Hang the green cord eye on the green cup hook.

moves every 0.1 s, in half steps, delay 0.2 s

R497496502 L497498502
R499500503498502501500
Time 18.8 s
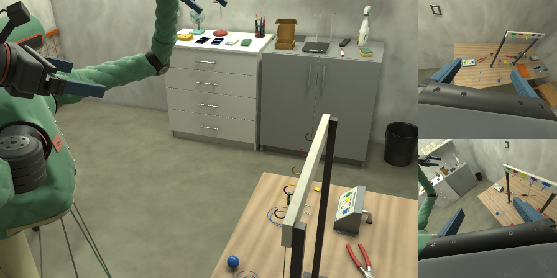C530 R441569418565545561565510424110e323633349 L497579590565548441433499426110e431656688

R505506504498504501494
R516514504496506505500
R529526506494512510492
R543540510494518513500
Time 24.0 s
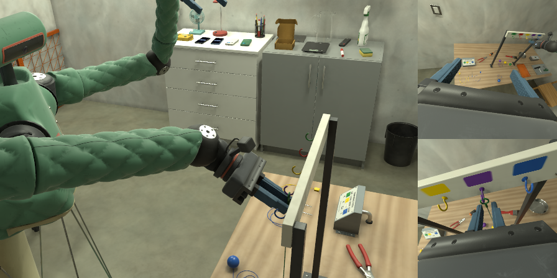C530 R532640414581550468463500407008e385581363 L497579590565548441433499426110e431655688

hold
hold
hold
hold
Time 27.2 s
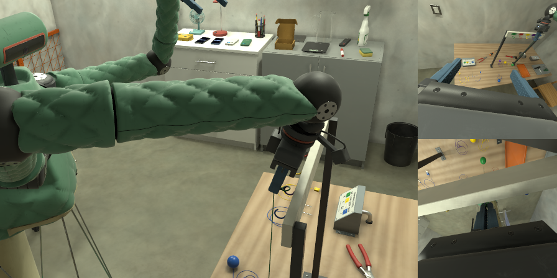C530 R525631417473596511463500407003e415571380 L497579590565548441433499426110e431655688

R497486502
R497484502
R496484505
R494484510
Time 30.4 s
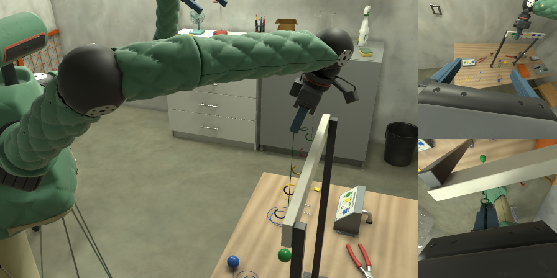C530 R543627470471595511463499407003e444565409 L497579591565548441433499426110e431655688

R506502499
R503506501
R498508501
R494508501
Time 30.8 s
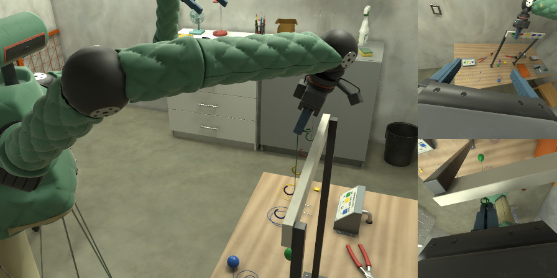C530 R546628469471595512463500407003e445566409 L497579590565548441433499426110e431655688

R494506501
R495504503498502497500e519514505
R495504503498502492500e517520497
R495506503496500486500e510520489
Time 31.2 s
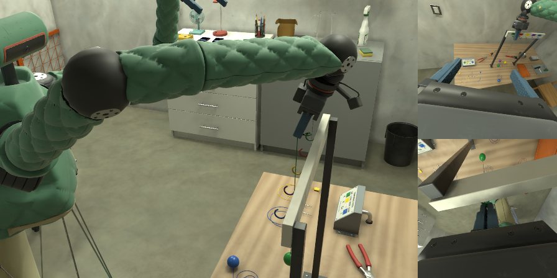C530 R546630469471595511463500407003e445566409 L497579590565548441433499426110e431655688

R496508500492500479500
R498506501488500472500
R498506501488500468500e489492497
R501506502486500464500
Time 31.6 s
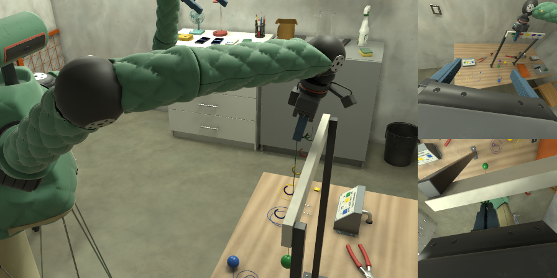C530 R546633469483598507463500407003e443568404 L497579590565548441433499426110e431655688

R502508499486500464500
R503506498487500466500
R503504498487500466500
R505504497486500464500e495500496
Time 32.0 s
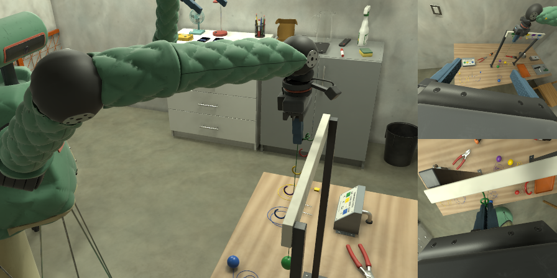C530 R546635469506600498463500407003e436564401 L497579591565548441433499426110e431655688

R503504498486500464500e502516485
R505504497487500466500
R506502499487500466500
R504500500486500464500e499488514
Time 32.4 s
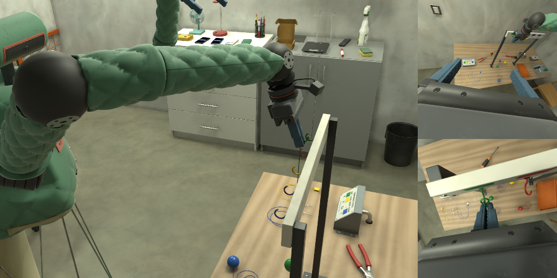C530 R548637468534593487463500407003e431564397 L497579590565548441433499426110e431655688

R504500500487500466500e508506502
R505500497487500466500e517518493
R507500496487500466500
R507500496486500464500e517500513
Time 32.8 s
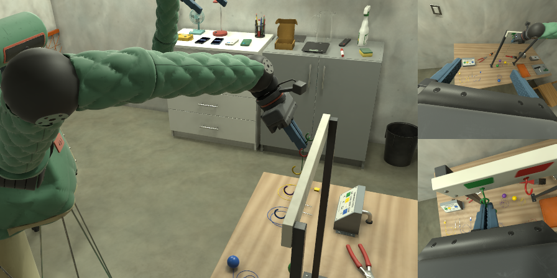C530 R550638467556580478463500407003e428562396 L497579591565548441433499426110e431655688

R506500499486500464500
R504498500489500469500
R503500501490500476500
R500500500493500483500
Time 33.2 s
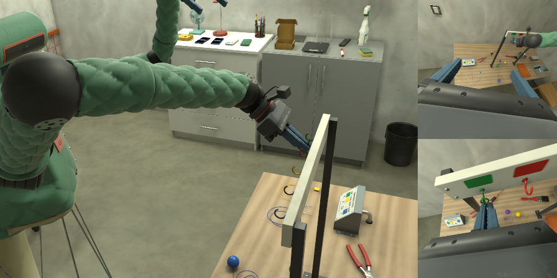C530 R552639466574560471463501407003e428563395 L497579590565548441433499426110e431655687

R500498500496500489500
R500498500
hold
hold
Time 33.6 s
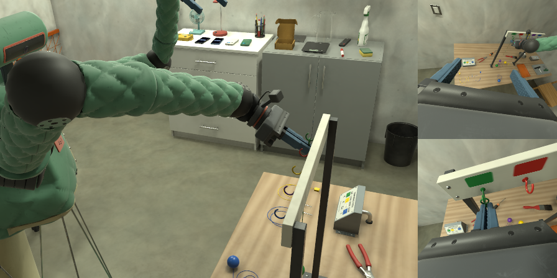C530 R553639466580550469463501407003e429563396 L497579591565548441433499426110e431655688

hold
hold
R496496500500500500527
R496496500
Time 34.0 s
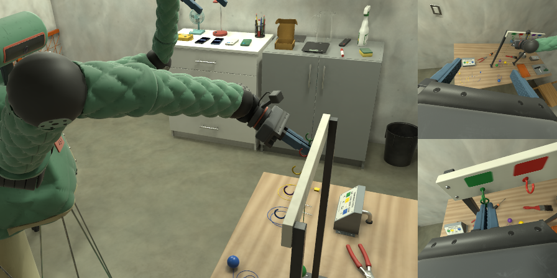C530 R553640466581550469463501407003e429564396 L497579590565548441433499426110e431655688

hold
hold
R491492505498500501503
R482486508500500504500
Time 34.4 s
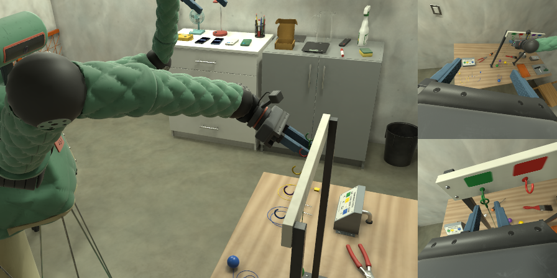C530 R553640466581550469463501407030e429564396 L497579590565548441433499426110e431655688

R461476516502500508512
R435462524505500513500e490510483
R418450530507500519511e484512477
R413450530508500521500e481496491
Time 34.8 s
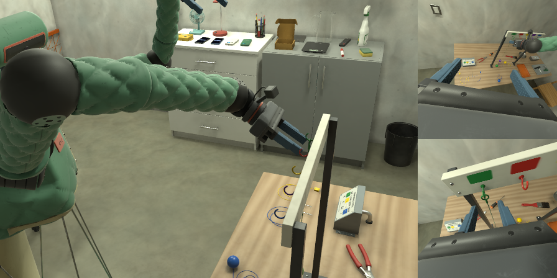C530 R548637468578554469463500407045e427562396 L497579590565548441433499426110e431655688

R425454530506500518503e482482506
R449468523504502511500
R473482514502502508500
R487490505
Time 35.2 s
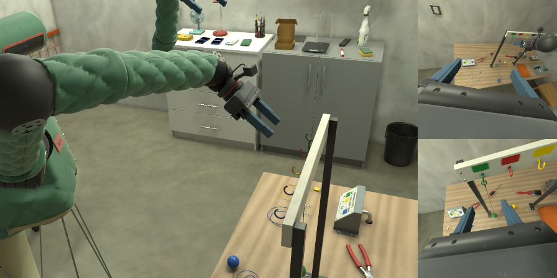C530 R533628474571564472464500407059e419562390 L497579590565548441433499426110e431655688

hold
R494496501
hold
hold
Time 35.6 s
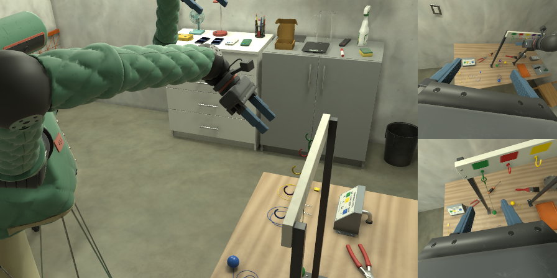C530 R529626475569567472463499407059e418561391 L497579590565548441433499426110e431655687

hold
hold
hold
R501498502
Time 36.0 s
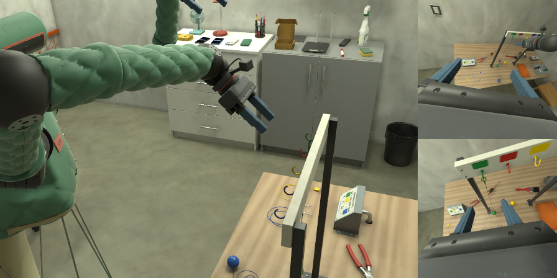C530 R529626476569567472463500407059e418561391 L497579590565548441433499426110e431655687

hold
hold
hold
hold
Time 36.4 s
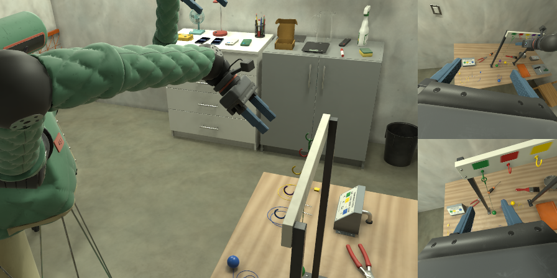C530 R530626476569567472463500407059e418561391 L497579590565548441433499426110e431655687

hold
hold
hold
hold
hold
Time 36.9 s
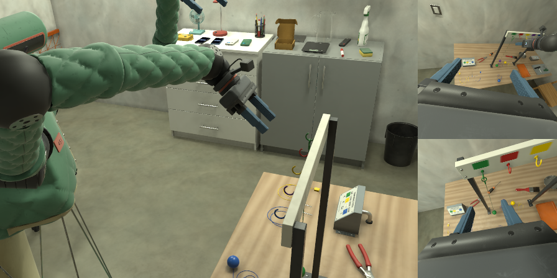C530 R530626476569567472463500407059e418561391 L497579590565548441433499426110e431655688

hold
hold
hold
hold
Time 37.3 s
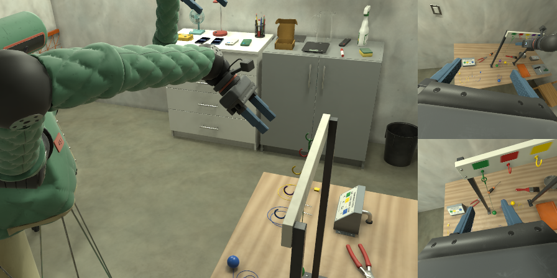C530 R530626476569567472463500407059e418561391 L497579590565548441433499426110e431655687

hold
hold
hold
hold
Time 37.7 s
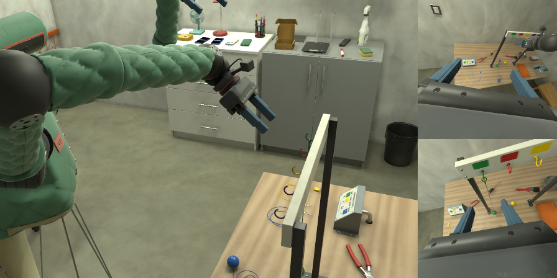C530 R530626476569567472463500407059e418561391 L497579590565548441433499426110e431655687

hold
